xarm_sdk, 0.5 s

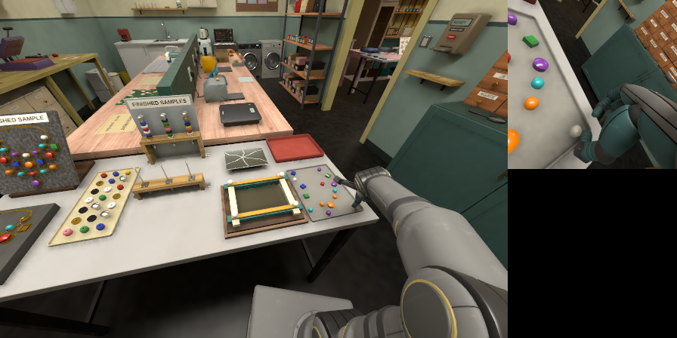R 444 -142 38, 0 0 -100, 71 -70 0, 13, tips 14 21 90, 14 58 91, 6 37 62. Base. Head 8 42. Camera 39 170 528, 73 10 -68, 14 -99 0
arm.set_servo_cartesian([444.0, -141.6, 38.3, 180.0, -0.2, 45.4])
arm.set_gripper_position(142)
arm.move_thumb(13.9, 21.0, 90.1)
arm.move_index(14.2, 57.6, 91.2)
arm.move_middle(5.7, 36.6, 61.7)
base.move(0.0, 0.0, 0.0)
head.move(8.0, 41.9)

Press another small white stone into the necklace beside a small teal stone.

arm.set_servo_cartesian([444.7, -145.1, 26.4, 180.0, -0.2, 44.9])
arm.set_gripper_position(141)
arm.move_thumb(13.6, 21.3, 90.0)
arm.move_index(14.0, 57.8, 91.6)
arm.move_middle(5.7, 36.4, 61.2)
